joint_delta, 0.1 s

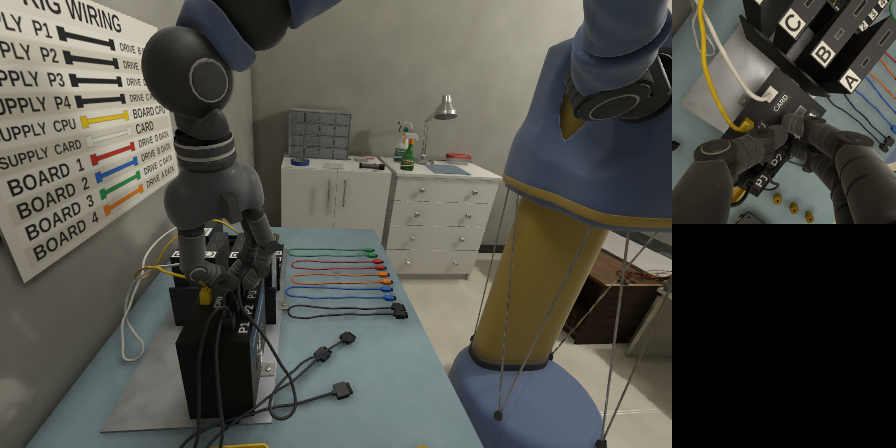R joints 131 39 119 79 29 49 7, 415 -1006 975, -19 5 -98, -60 79 15, 0, tips 0 -8 176, 15 7 177, -15 14 178. Torso joints 684. Base. Camera 787 -901 1231, -91 9 -41, 7 100 7

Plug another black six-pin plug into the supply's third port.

R494502503500498494499500t500506497i500497500m500491498 B500500500
